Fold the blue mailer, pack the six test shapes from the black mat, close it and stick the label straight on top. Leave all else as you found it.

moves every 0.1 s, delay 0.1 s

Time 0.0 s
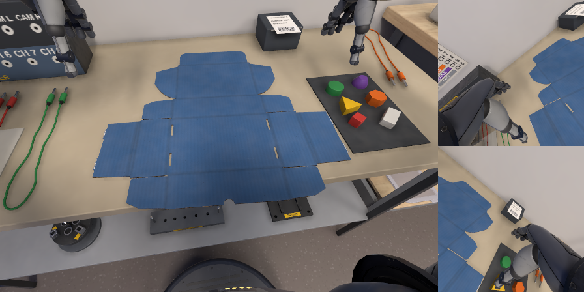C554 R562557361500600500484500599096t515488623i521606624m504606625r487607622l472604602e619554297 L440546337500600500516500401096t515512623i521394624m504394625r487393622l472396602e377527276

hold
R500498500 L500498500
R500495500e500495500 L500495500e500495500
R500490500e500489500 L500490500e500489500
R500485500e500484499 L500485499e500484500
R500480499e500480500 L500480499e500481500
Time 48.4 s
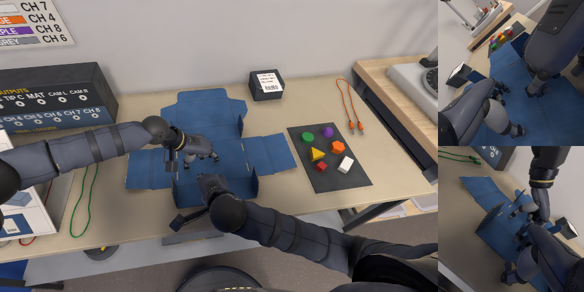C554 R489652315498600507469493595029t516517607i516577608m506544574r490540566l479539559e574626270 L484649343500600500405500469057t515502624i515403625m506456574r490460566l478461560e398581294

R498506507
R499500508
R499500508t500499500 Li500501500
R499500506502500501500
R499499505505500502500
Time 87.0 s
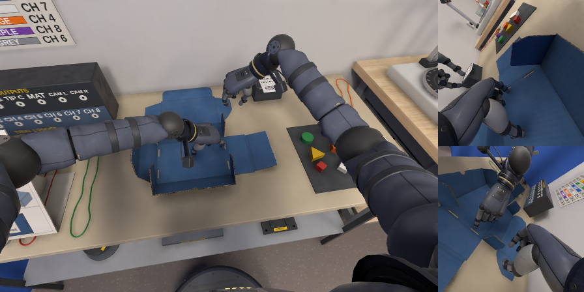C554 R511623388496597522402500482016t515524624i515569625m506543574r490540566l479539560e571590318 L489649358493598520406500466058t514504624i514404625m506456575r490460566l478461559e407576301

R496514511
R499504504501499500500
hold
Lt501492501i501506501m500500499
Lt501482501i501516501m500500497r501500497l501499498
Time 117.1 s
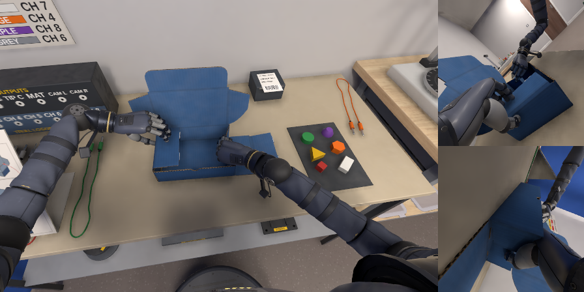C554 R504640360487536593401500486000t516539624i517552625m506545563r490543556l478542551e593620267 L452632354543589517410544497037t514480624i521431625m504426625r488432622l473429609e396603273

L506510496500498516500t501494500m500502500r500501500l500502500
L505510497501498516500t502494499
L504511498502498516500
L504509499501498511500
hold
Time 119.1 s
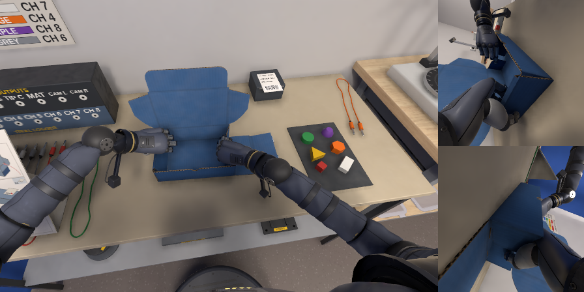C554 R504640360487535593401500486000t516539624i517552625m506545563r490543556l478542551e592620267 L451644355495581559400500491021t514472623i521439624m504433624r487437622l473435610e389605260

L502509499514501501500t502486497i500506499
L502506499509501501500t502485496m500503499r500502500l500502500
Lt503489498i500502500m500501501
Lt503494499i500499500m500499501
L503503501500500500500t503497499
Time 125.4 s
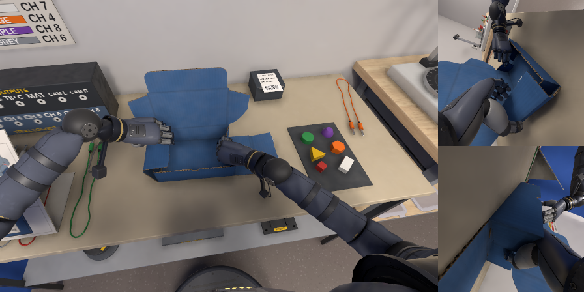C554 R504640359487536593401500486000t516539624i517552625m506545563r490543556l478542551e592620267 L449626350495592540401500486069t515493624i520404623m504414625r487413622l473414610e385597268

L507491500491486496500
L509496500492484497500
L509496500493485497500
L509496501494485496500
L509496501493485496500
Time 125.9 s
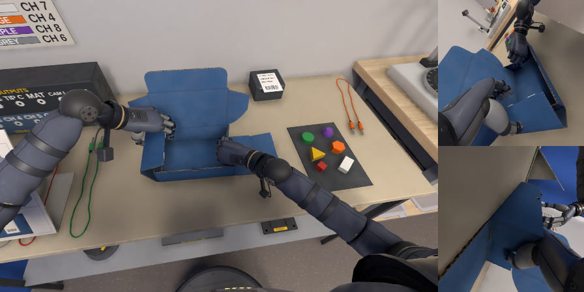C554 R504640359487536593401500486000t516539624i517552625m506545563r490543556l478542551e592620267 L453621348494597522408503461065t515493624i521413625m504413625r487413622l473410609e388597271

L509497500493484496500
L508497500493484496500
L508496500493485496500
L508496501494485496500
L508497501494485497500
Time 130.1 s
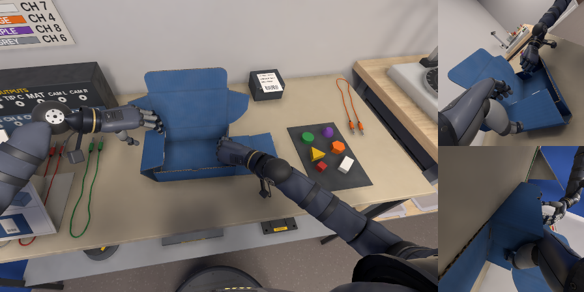C554 R504640359487536593401500486000t516539624i517552625m506545563r490543556l478542551e592620267 L445621350530592526411536474065t515493624i521414625m504413625r487413622l473410609e382598261

L491518502504509494500
L494523502503506494500
L498525503502503495500
L500523503501501497500
L500514502
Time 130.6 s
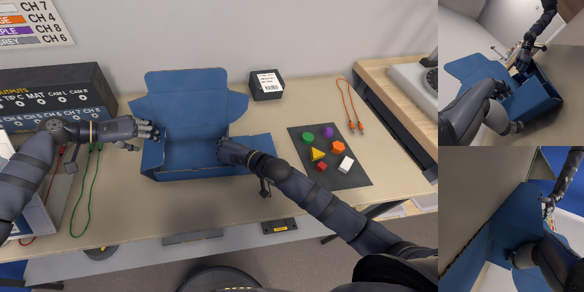C554 R504640359487536593401500486000t516539624i517552625m506545563r490543556l478542551e592620267 L443632350541587527413546485065t515493624i521414625m504413625r487413622l473410609e387604260

hold
hold
hold
L504501501500502499500t500491500i500509500m500508500r500508500l500507500
L508500501500504498500t500487500i500512500m500512500r500512500l500511500
L510500502500506499500t500488500i500512500m500512500r500512500l499510500
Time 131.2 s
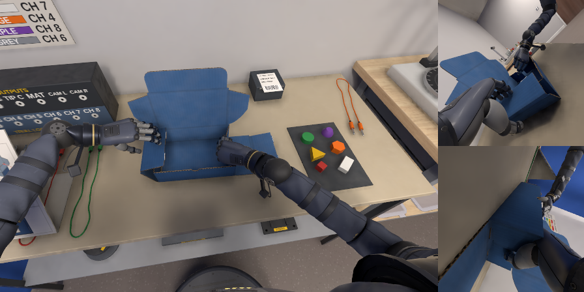C554 R504640360487536593401500486000t516539624i517552625m506545563r490543556l478542551e592620267 L444633350543586527413547487057t515489624i521417625m504417625r487416622l473415610e388604261

L511500503500507500500t500498500i500501500m499500500r500505500
L513501503500507501500t501485497i500505499m500500499
L514502504499506502500t503470491i499513497m500503498
Rt505524490i505477488 L512502504499505504500t504462487i499519496m500509498
L509502504499503506500t503471489
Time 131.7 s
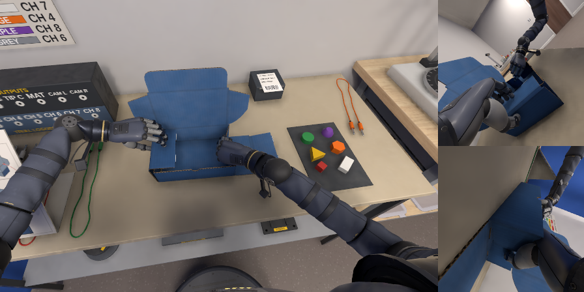C554 R504640360487535593401500486000t516539624i517552625m506545563r490543556l478542551e593620267 L450633351544587521411546497025t516469621i521432624m504425624r487424622l472422610e392604268

L508504504499501509500t502477491i500514496m500511498r500507500l500507500
L508506504499499511500t500486496i500510498m500507500r500510500l500510500
Lt499494500i500505500m500504501r500510500l500510500
L505501502500500502500t499499501i500501501m500498502
Lt499502501i500498500m500496501
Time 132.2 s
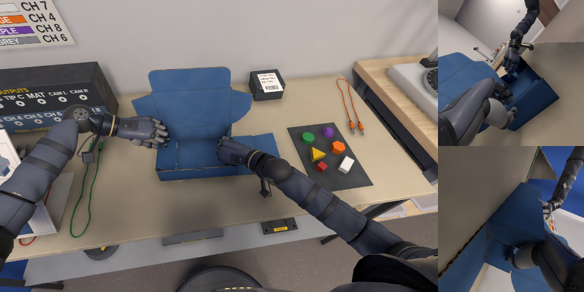C554 R504640360488535593401500487000t517538625i517552625m506545563r490543556l478542551e592620267 L451635352531593520406533497012t516464621i520438624m504436623r487434622l472432610e392602271

Lt499503501i500496501m500496501
Lt499504501i500495501
Lt499504501m500498501
Lt499503501i500498501
Lt500503500i500498500
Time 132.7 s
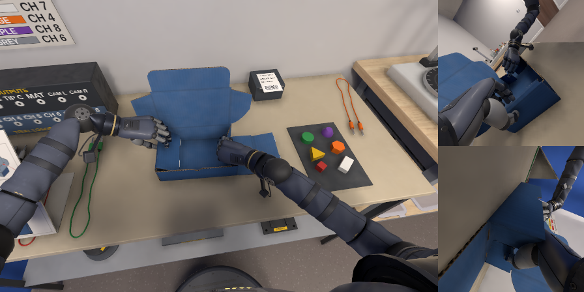C554 R504640360488535593401500487000t517538625i517552625m506545563r490543556l478542551e592620266 L452635352531593520405532497025t515472623i521433625m504431625r487435622l472433610e392602271

L500502501t500500501i500501500m500501500r500502500l500502500
hold
Lt500499500
hold
L500502501500499501500i500501500
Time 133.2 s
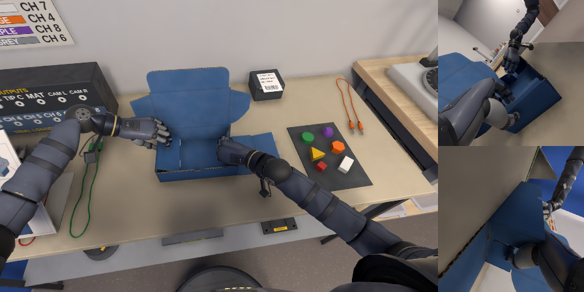C554 R504640360487535593401500486000t516539625i517552625m506545563r490543556l478542551e592620267 L452635352531593520405532497027t515474624i521432625m504432625r487437622l472435610e392602271

L503504504501499506500t500499500i500501500e498495503
L506508506502499511500t500497500
L506510506503498514500t500493499i500504499m500501500
L504511506503496516500t500491498
L503510506504496515500t500489497m500502499
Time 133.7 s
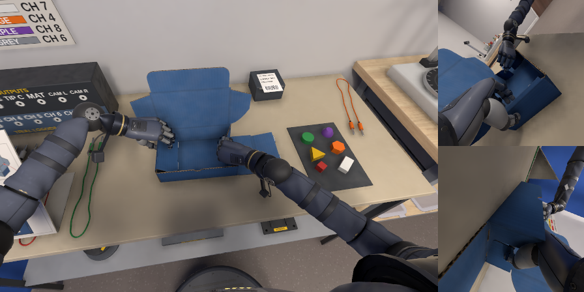C554 R504640360487535593401500486000t516539625i517552625m506545563r490543556l478542551e592620267 L453638354514596523401515495028t515476625i521433625m504432625r487437622l472435610e392599273

L503510505506497513500t500488497i500503499
L503508504509498508500t500488498i500503500m500502500
L502507503513499503500t500488498i500503500
L502508502516500501500t500487497i500504499m500501500
L502509501517500501500t500489497i500502499
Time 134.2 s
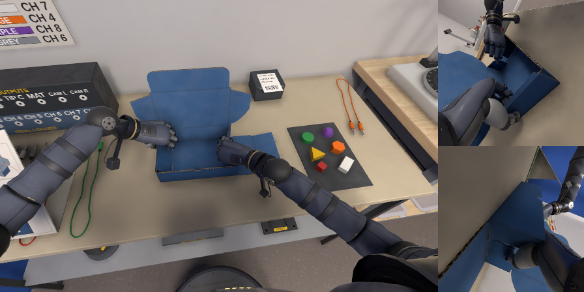C554 R504640360487535593401500486000t516539625i517552625m506545563r490543556l478542551e592620267 L452642356496592540400500491022t516473624i521436625m504435625r487437622l472435610e390601269

L503510500517501501500t499493498i501500500m500499500
L503510500517501501500t500495499i500498501
L503509500515500501500t500497500i500497501
L503508500513500501500t501497500m500499501
L502506500508500500500t502497499m500499500
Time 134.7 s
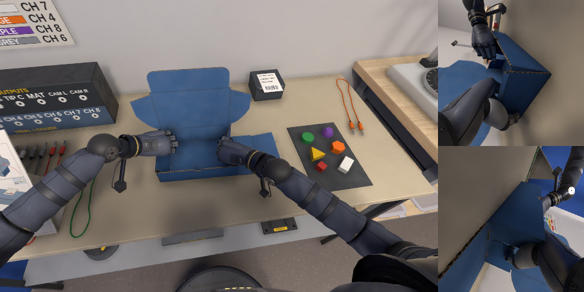C554 R504640360487535593401500486000t516539625i517552625m506545563r490543556l478542551e592620267 L453645357494575565400500491026t514475624i521434625m504434625r487437622l472435610e388605259

L501503500503500500500t502496499m500499500
Lt502496499m500499500
Lt502494499
Lt503487498i500504499m500502500
L499501501t504474492i500511497m500505498
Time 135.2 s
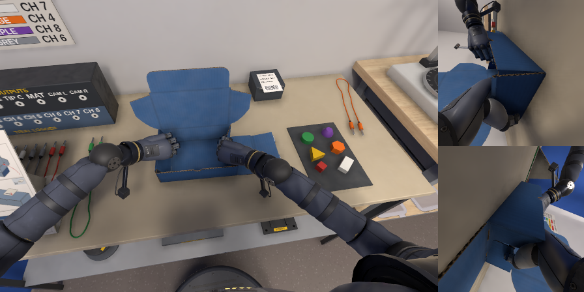C554 R504640360487535593401500486000t516539625i517552625m506545563r490543556l478542551e592620267 L453646356494572569400500491027t514476624i521433625m504433625r487437622l472435610e388606258

L498500500t504470490i500513496m500506497
L498500500t504471490i500512497m500506498r500502500l500502500
L501500500t504474490i499509497m500504499
L502500500t503476491i499507498m500504500r500503500l500503500
L502500500500501499500t504475490i499508498m500504500r500503500l500503500
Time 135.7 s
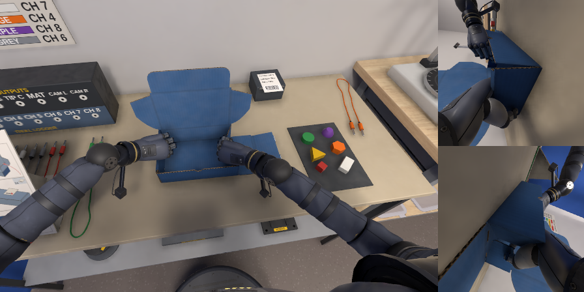C554 R504640360487535593401500486000t516539625i517552625m506545563r490543556l478542551e593620267 L450646356493572569400499490006t515464622i520443623m504441622r487439622l472437610e387605257

L502500500t504475489i500509498m500504500
Lt504473488i500511497m500504499r500503500l500503500
Lt504472486i500512495m500505498r500503500l500503500
Lt504470486i499513495m501506498r500503500l500503500
Lt505469485i499514494m501506498r500503499l500503500
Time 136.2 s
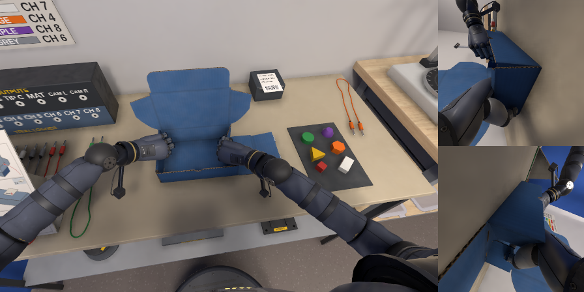C554 R504640360487535593401500486000t516539625i517552625m506545563r490543556l478542551e593620267 L450646356494572569400500491003t515463623i520444624m504444623r487443622l472442610e387605257

Lt505468484
Lt505467483i500515494m500507497r501506497
Lt505466482
Lt505465481i500516493
Lt505464480
hold
L502503499501499500500t505463479m500508496
L502505497502498500500
L502508496503499500500
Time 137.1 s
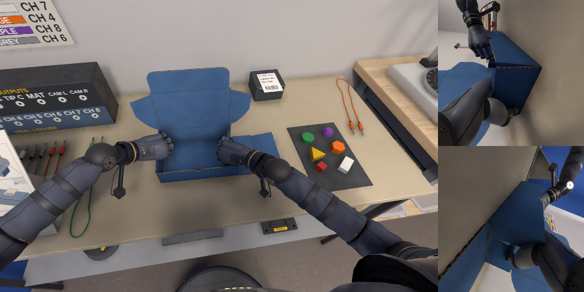C554 R504640360487535593401500486000t516539625i517552625m506545563r490543556l478542551e592620267 L450645356493571570401500490003t516463623i523445624m504444623r487444621l472443610e387605256

L501511497503500500500
L501513497
L501514497i496516492m501507497
R501507500501500500500 L501515497
R503507500 L501514498502501500500
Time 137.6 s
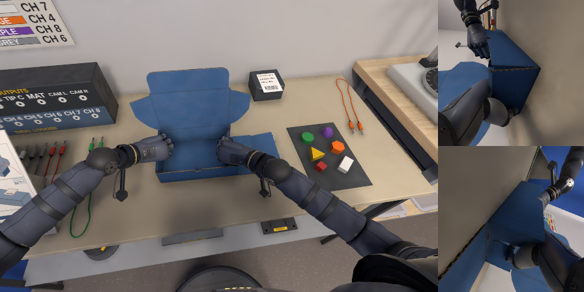C554 R504640360487535593401500486000t516539625i517552625m506545563r490543556l478542551e592620267 L450646356492570571401500488003t515463623i520445624m504444623r487444621l472443610e387606256

R505507500501501500500
R507508500
R507508500502501500500
R507508501
R507508501
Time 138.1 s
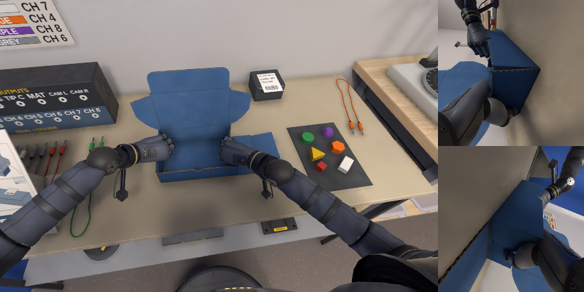C554 R507640360490534593401500489000t517539625i517551624m506545563r490543556l478542551e593620265 L450646356492570571401500488003t514463623i517445623m504444624r487444621l472443610e387606256

R506508501
R504508501503500501500
hold
hold
R503508501503498500500 L501516498504501500500t506466482i503515493m501506497
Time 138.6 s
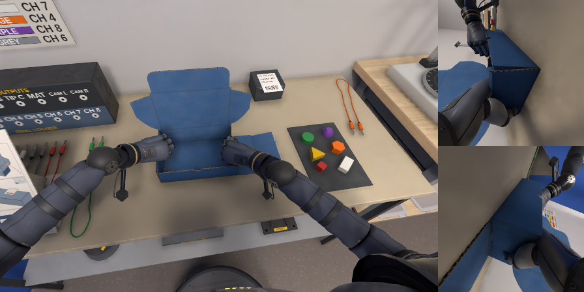C554 R508640360491535593400500491000t517539625i517551624m506545563r490543556l478542551e593621263 L450646356492570571401500488003t514463623i517445623m504444624r487444621l472443610e387606256

L501519498505501500500t506470485i503513495m501505498r501504498
L501523498505502501500t505473487i502511495m501504498r501504499
L501526497505502501500t504475489i500510496r501503499
L500528497505502501500t504476490i499509497m500503499r500503499
L500529497t504477491i500508497
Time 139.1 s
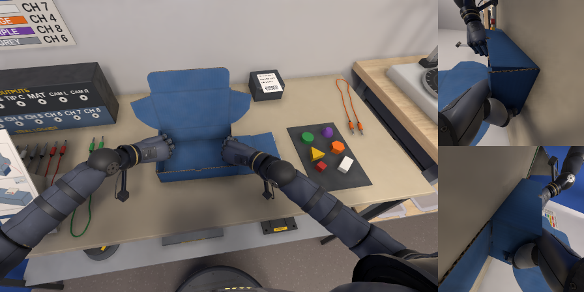C554 R508640360492535593400500491000t517539625i517551624m506545563r490543556l478542551e592621264 L450646357492569572401501487004t514464623i521445624m505444624r488444622l472443610e388607256

Lt504478491m500502499
Li500507497
Lt505478492m500502499
hold
Lt505479492
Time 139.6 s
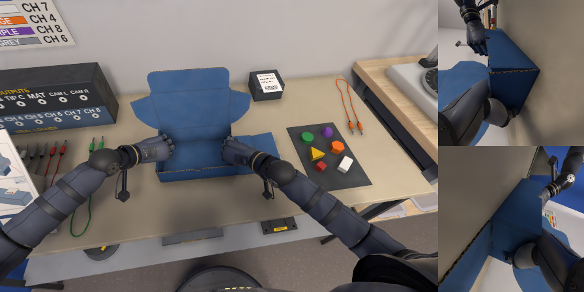C553 R508640360492535593400500491000t517539625i517551624m506545563r490543556l478542551e592621264 L450646357491569572401501487004t513464623i521445624m505444624r487444622l472443610e388607256

hold
Lt505480493i499506498
L500530497t504482494i499505498m500501500
L500532497507503501500t504484495i500504499
L499533497t504484495r500502499
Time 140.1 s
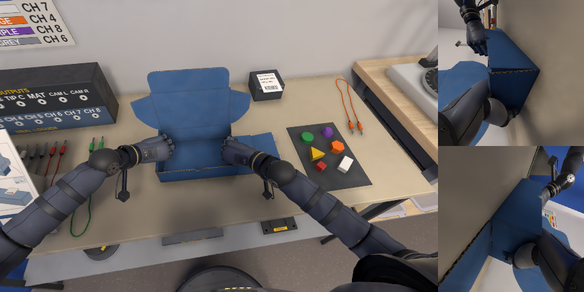C553 R508640360492535593400500491000t517539625i517551624m506545563r490543556l478542551e592621264 L451647357491569572401501487005t512465624i520446624m504444624r487444621l472443610e388607256

L499534497507503502500t504485495i500503499m500500499
hold
Rt504525489 Lt504485495i500502499m500499500
hold
Lt504486496
R501509503
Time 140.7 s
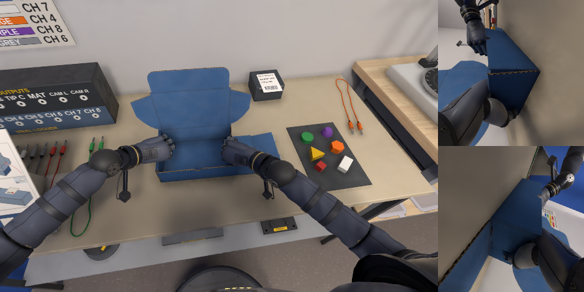C553 R508640360492535593400500491000t517539625i517551624m506545563r490543556l478542551e592621264 L451647357492569572401502487006t512466624i521446624m504444624r487445621l472443610e388607256

hold
hold
hold
hold
hold
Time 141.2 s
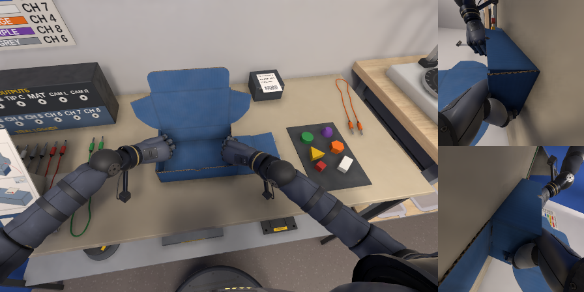C553 R508640360491535593400500491000t517539625i517551624m506545563r490543556l478542551e592621264 L451647357492569572401502487006t512466624i521446624m504443624r487445621l472443610e388608256

L498532497t504486496
L498525497505503502500t502493498i500501499r500501500
L498517497503503502500t500501500i500499500r500499500
L498509499503503501500t501502500i500499500m500498500r500498500l500498500
Rt502526488i504480490 L498501500503503500500t501503500i500497500m500496500r500497500l500496500
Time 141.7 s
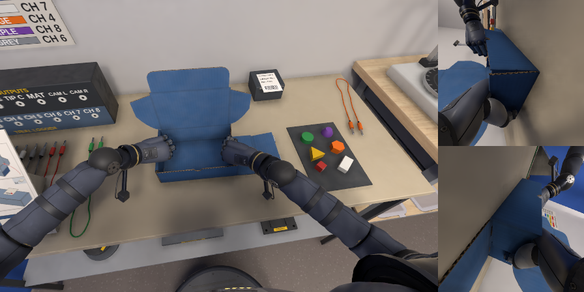C554 R508640360491535593400500491000t517539625i517551624m506545563r490543556l478542551e593621263 L451647356491572569401500488008t512467624i521445624m504443624r487444621l472443610e388606256

L499497500502502500500t501504500i500496500m500495500r500496500l500495500
L499493501500501499500t501508500i500489501m500490501r500490500l500488500
L500482498493501498500t502515500i500481501m500483501r501486500l500483500
L501470494486500498500t502522500i500474501m500478501r500474500l500476500
L502466493483498498500m500482501l499481500
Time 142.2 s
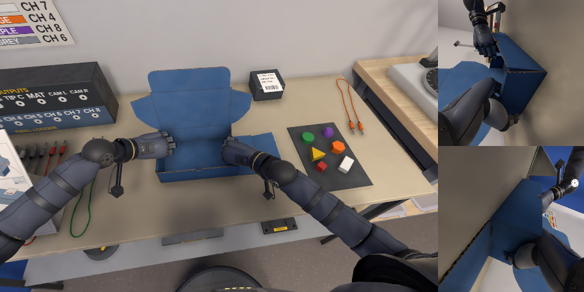C554 R508640359491535593400500490000t516539624i517551624m506545563r490543556l478542551e594620263 L451639353494580560401500489042t514482624i521425625m504425625r487428622l472424610e385602260

L502467493482497497500t501511500m500489500r500486500l501488499
L502467493482496497500m500495500r500495500l501496499
L502469494482495497500
L506480497486490497500l499496499
L509491500490485496500
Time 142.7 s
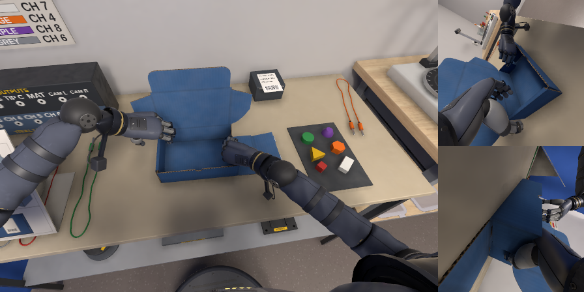C554 R508640359491535593400500490000t516539624i517551624m506545563r490543556l478542551e594620263 L452623348495594534402501481064t515493624i521414625m504414625r487413622l473414610e384595268

L510496501492483496500l499496499
L510495501493483496500l500499500
L510496501493483496500l500501500
L510496501492483495500
L511496501492483495500
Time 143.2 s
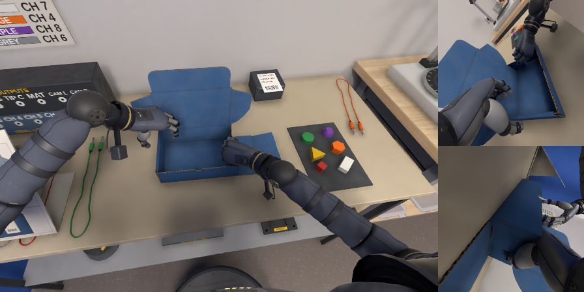C554 R508640359491535593400500490000t516539624i517551624m506545563r490543556l478542551e594620263 L457620347495599516415504448064t515493624i521414625m504414625r487413622l472411609e389597272

L510496501493483496500
L510496501493483496500
L509497501493483496500
L509500501495482497500
L508503502496482498500
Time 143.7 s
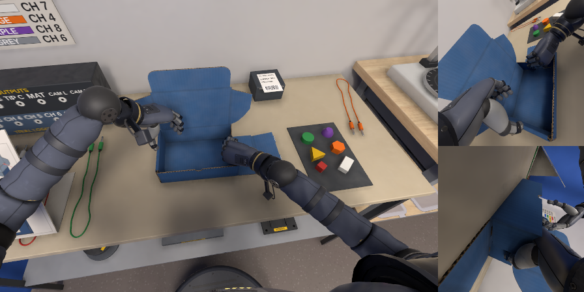C554 R508640359491535593400500490000t516539624i517551624m506545563r490543556l478542551e594620263 L462618346499600503437502422064t515493624i521414625m504414625r487413622l472411609e394599276

L508505502498482499500
L508507502499481500500
L508509502500481500500
L507509502500481500500
L507509502500481500500
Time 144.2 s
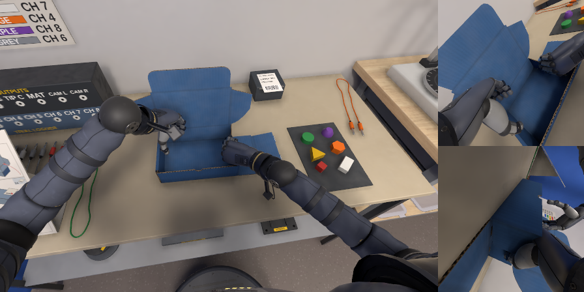C554 R508640359491535593400500490000t516539624i517551624m506545563r490543556l478542551e594620263 L466621346501600501468501405064t515493624i521414625m504414625r487413622l472411609e401605276

L507508502500483500500
L504506502500490501500
hold
L500501502499499500500
hold
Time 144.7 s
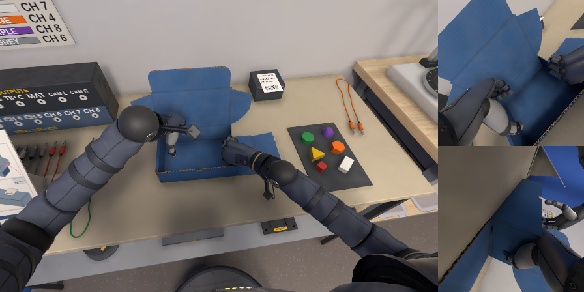C554 R508640359491535593400500490000t516539624i517551624m506545563r490543556l478542551e594620263 L468623346500600500485500401064t515493624i521414625m504414625r487413622l472411609e405607277

L501501502500500500500
hold
Rt502519492i503483492
Rt501507498i501494498 L500501501
Rt500499500i500501500
Rt500498500i499502500
Rt500497500i499503500
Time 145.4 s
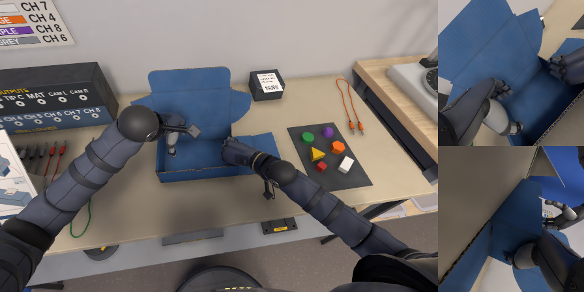C554 R508640360491535593400500490000t516538625i517553625m506545563r490543556l478542551e594620264 L468623346500600501485501401064t515493624i521414625m504414625r487413622l472411609e405607277

Rt500496500i499504500
Rt500488499i499514500m500499505r500498504l500498504
Rt500478499i499522501m500499504r500499504l500499503
Rt499476498m500499508r500498507l501498506
Rt499484499
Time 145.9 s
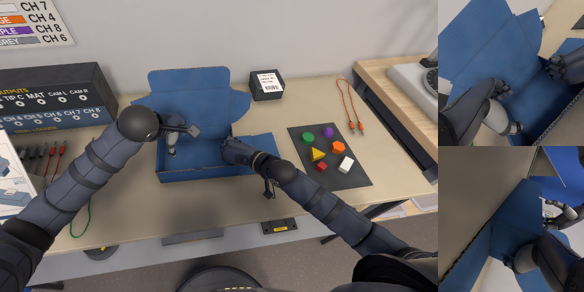C554 R508640360490536593401500490020t516522624i516570625m506544567r490542559l478541554e594620264 L468623346500600501485501401064t515493624i521414625m504414625r487413622l472411609e405607277

Rt499497500m500500506r500500504l500500503
Rt500504501i500502500m500500504r500500502l500500502
Rr500500502l500500502
hold
R502505500503500500500
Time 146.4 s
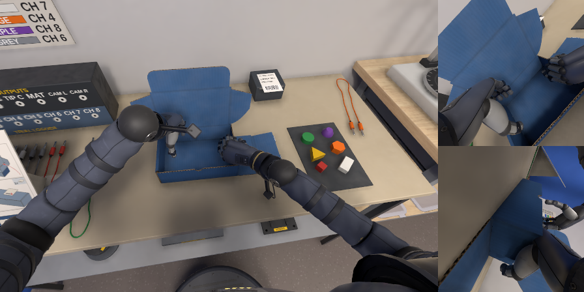C554 R508640360490536593401500490030t515515624i515577626m506543574r490541565l478540558e594619264 L468623346500600501485501401064t515493624i521414625m504414625r487413622l472411609e405607277

R504495502497500500500r500500501e503498503
R505483504491500499500l501499501e506493514
R504472505487500499500e507489523
R502471503484500499500 L500502500
R502472502483500499500 L500517500
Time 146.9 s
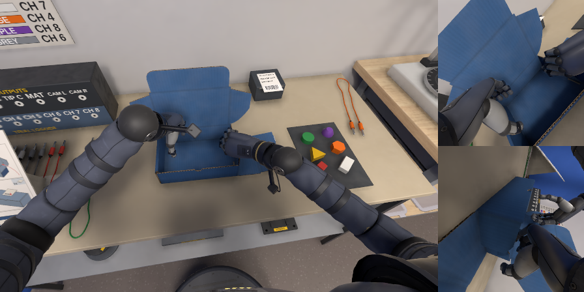C554 R510633360491552585401500490029t515516624i515577626m506543574r490541566l479539560e596615273 L468623346500600500485501401064t515493624i521414625m504414625r487413622l472411609e405607276

R504475501482500499500 L500534501
R510483501481500499500 L499541501
R515490501481501500500 L499539501500501500500
R522497500481502501500 L500535500
R527503500481502502500 L500530500
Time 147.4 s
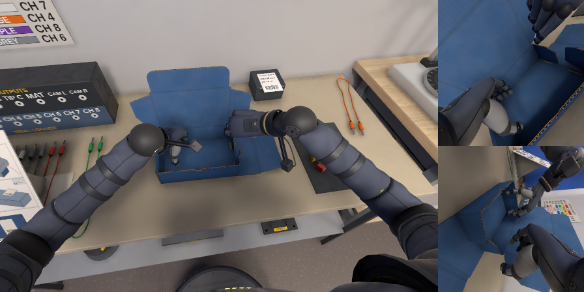C554 R515624360493578563400498491029t515516624i515577626m506543574r490541566l479539560e600606285 L468641347500600500484500401064t515493624i521414625m504414625r487413622l472411609e406613269

R529506500481502503500 L500525500
R529507500481502503500e509492500 L500520500
R528507501482502504500 L500512500
R527510503482502505500
R525511506482502506500 Lt501498501m500499501
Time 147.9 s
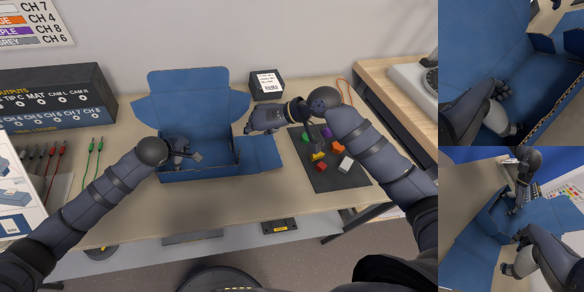C554 R531628359489594532401489497029t515516624i515577626m506543574r490541566l479539560e605602286 L468649348500600501484501401065t514495624i521414625m504414625r487413622l472411609e406614268

R524511507482502507500
R524512506483502508500 Lt501497501i500499501
R522512505484502508500
R513508504490502505500 Lt502496501
R504503503 L499512498m500498501
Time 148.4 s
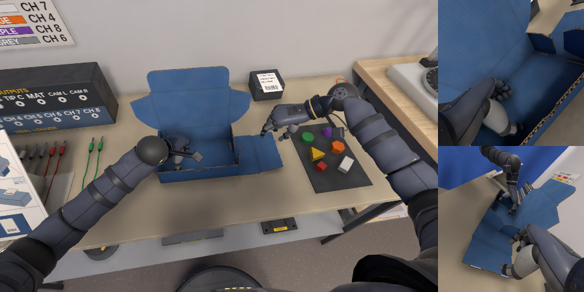C554 R543634360476597503403476506029t515516624i515577626m506543574r490541566l479539560e604601288 L468649348501600501484501401065t514494624i521414626m504414625r487413622l472411609e406614268

Li500498500
Lt502496500m500497501
Lt501495500i500501500m500500501
Rt500497501i500504501 Lt501489500i500504500m500502500
Rt499489501i499513501 Lt502483499i500508499m500504499
Rt500479500i500522499
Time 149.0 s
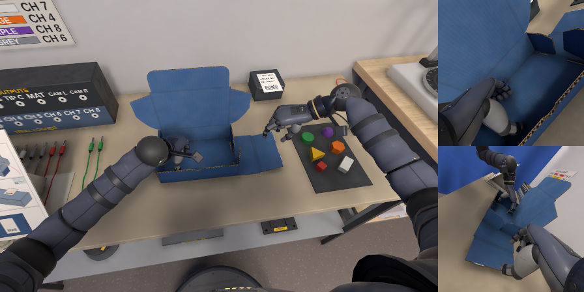C554 R543634360475597502403475507032t515514625i515580626m506543574r490541566l479539560e604601288 L468649348500600501484501401064t514494624i521414626m504414625r487413622l472411609e406614268

Rt500476498i500523497 Lt502482499i500508500m500504500
Rt501482497 Lt502482499
Rt500490498i500508498
hold
hold
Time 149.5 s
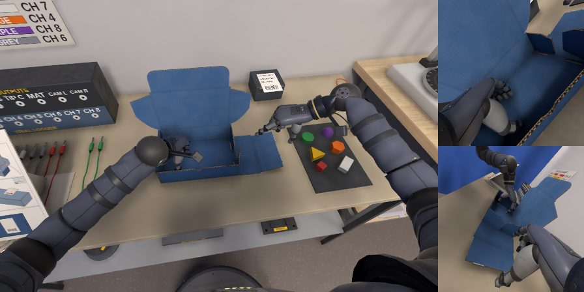C554 R543634360476597502403475507071t515488623i515605624m506543574r490541566l479539560e604601288 L468649348501600501484501401055t514489624i521418626m504418625r487413622l472411609e406614268

hold
Lt502492500i500502500m500499500
Lt501496500i500500499m500498500
Lt501499500i500499500m500497500
Lt501500500i500498500
Lt501501500
Lt501502500i500497500m500497500
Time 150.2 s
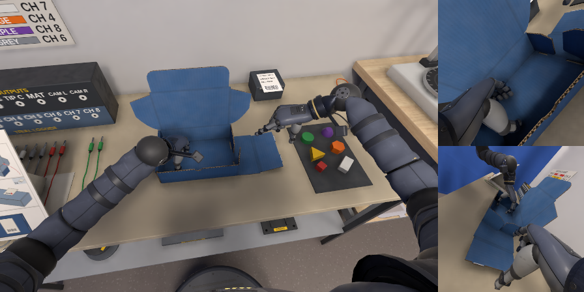C554 R543634360476597502403475507072t515487623i515606623m506543574r490541566l479539560e604601288 L468649348501600501484501401055t514488624i521419625m504416625r487413622l472411609e406614268

Lt501502501
Lt501503501i500496501
Lm500499501
Li500497500
Li500496500
hold
Lt501503500
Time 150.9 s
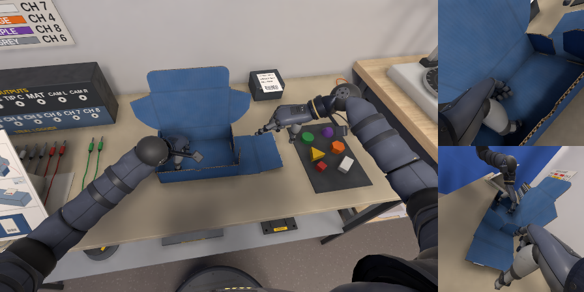C554 R543634360476597502403475507072t515487623i515606623m506543574r490541566l479539560e604601288 L468649348501600501484501401059t514489624i521415626m504414625r487413622l472411609e406614268

hold
hold
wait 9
R500503501t500503501i500494502
R500505501t500511501i500483500
R500505501t500511501i500482497
